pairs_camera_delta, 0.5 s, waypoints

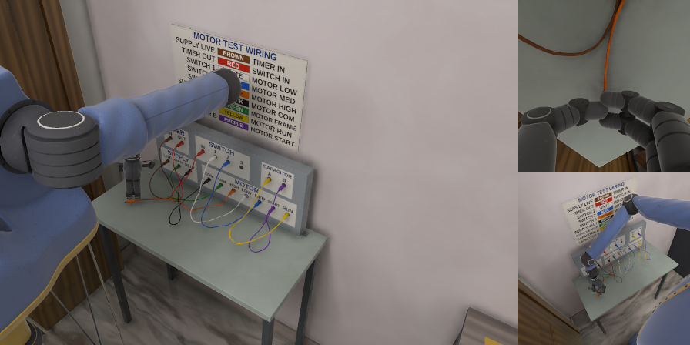R -511 90 1731, -13 81 57, 23 59 -78, 0, tips 0 -6 156, 15 4 159, -15 5 158. Camera 1178, 3 -79 -61

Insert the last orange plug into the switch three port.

position x=+0 y=+9 z=+6 rotation rx=+0.4 ry=+0.2 rz=+0.2 grip=+25 thumb thumb_x=+0 thumb_y=-19 thumb_z=+2 index index_x=+0 index_y=+18 index_z=+2 middle middle_x=+0 middle_y=+18 middle_z=+2
